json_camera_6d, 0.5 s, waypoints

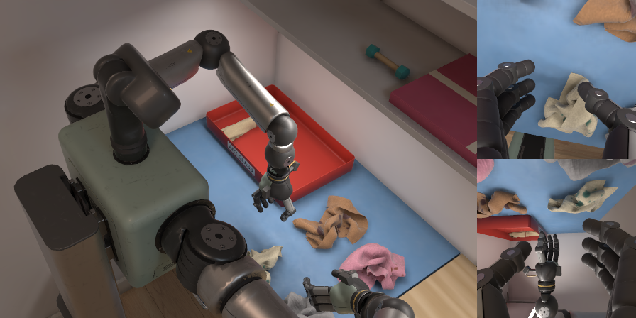R 210 301 1340, -40 -9 91, -85 41 -34, 59, tips 0 -39 145, 23 38 147, 0 38 146, -23 38 147. L 103 145 1560, -1 68 73, 73 50 -47, 49, tips 0 34 145, 23 -33 147, 0 -33 147, -23 -33 147. Base. Camera 1349, 1 -69 -73
{"right": {"position": [0.210, 0.301, 1.340], "rotation": [0.345, 0.908, 0.239, -0.848, 0.410, -0.336], "gripper": 0.059, "thumb": [0.000, -0.039, 0.145], "index": [0.023, 0.038, 0.147], "middle": [0.000, 0.038, 0.146], "ring": [-0.023, 0.038, 0.147]}, "left": {"position": [0.103, 0.145, 1.560], "rotation": [0.686, -0.527, 0.501, 0.728, 0.504, -0.465], "gripper": 0.049, "thumb": [0.000, 0.034, 0.145], "index": [0.023, -0.033, 0.147], "middle": [0.000, -0.033, 0.147], "ring": [-0.023, -0.033, 0.147]}, "base": [0.000, 0.000, 0.000]}

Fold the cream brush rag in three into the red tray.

{"right": {"position": [0.215, 0.306, 1.335], "rotation": [0.288, 0.894, 0.342, -0.857, 0.400, -0.325], "gripper": 0.059, "thumb": [0.000, -0.039, 0.145], "index": [0.023, 0.038, 0.147], "middle": [0.000, 0.038, 0.146], "ring": [-0.023, 0.038, 0.147]}, "left": {"position": [0.118, 0.223, 1.526], "rotation": [0.686, -0.527, 0.502, 0.728, 0.502, -0.467], "gripper": 0.049, "thumb": [0.000, 0.035, 0.145], "index": [0.023, -0.033, 0.147], "middle": [0.000, -0.033, 0.147], "ring": [-0.023, -0.033, 0.147]}, "base": [0.000, 0.000, 0.000]}
